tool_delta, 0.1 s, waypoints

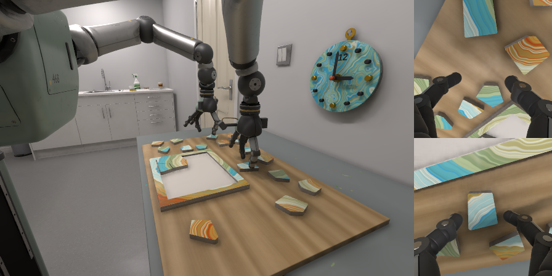R 125 256 552, 0 100 0, -18 0 98, 54, tips 0 -37 145, 23 102 129, 0 35 147, -23 102 129. L -8 227 802, -4 100 3, 83 5 -55, 58, tips 0 39 145, 23 -102 129, 0 -37 147, -23 -102 129. Base. Camera 305, -1 31 95, 100 2 0

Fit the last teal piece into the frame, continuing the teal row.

R500499500500500501501t500500500i500499501m500500500r500499501 L553489509496499486501t500500500i500500500m500500500r500501500 B500501500
